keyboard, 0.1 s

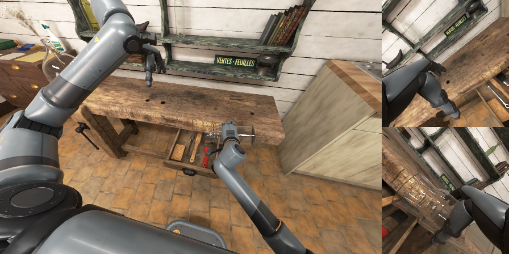R 181 521 418, 23 85 48, 4 -50 86, 95, tips 17 -12 122, 29 103 124, 6 96 126, -17 97 122. L -139 244 489, 0 100 0, -24 0 -97, 96, tips 17 13 122, 29 -106 123, 6 -107 125, -18 -107 121. Camera 1308, 0 74 67, 100 0 0

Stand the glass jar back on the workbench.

R> r11 w4 i1 j4 x15 ring 0 1 1
